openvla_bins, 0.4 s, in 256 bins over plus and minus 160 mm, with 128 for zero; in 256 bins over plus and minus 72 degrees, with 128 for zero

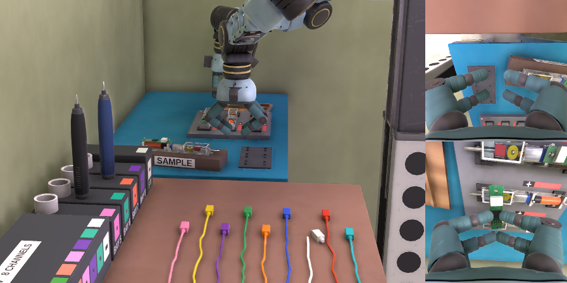R 23 -109 1914, -7 95 31, 0 31 -95, 7, tips 19 -11 109, 19 12 110, -19 6 107, -19 -6 108. L 52 -10 1544, 0 95 30, -99 -3 12, 20, tips 18 18 109, 19 -19 109, -19 -18 109, -19 18 109. Base. Camera 526, 0 -95 -30

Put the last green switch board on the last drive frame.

135 150 76 127 47 103 0 128 128 128 128 128 128 128 128 128 128 128 128 128 128 128 128 128 128 46 128 128 128 128 128 128 128 128 128 128 128 128 128 128 128
